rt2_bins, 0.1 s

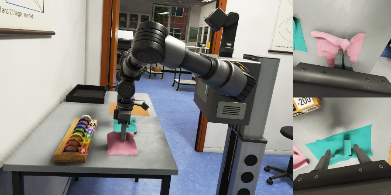R 523 -68 63, 0 0 -100, 6 -100 0, 67. L 482 193 54, 0 0 -100, -7 100 0, 3. Base. Camera 406 1113 464, -1 -97 -25, -100 -1 9

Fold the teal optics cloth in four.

0 128 128 128 128 128 128 100 128 128 131 128 128 128 255 128 128 128
